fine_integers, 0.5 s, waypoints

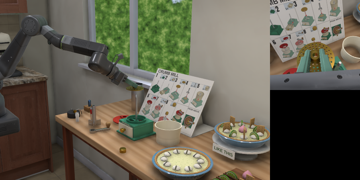R 618 -572 1100, 77 -29 -56, -36 -93 0, 20. Base. Camera -342 -1798 1500, 60 76 -26, 79 -62 0
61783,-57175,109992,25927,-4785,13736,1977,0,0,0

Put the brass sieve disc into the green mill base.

58758,-62019,109503,25922,-4778,13749,36,-2,7,0
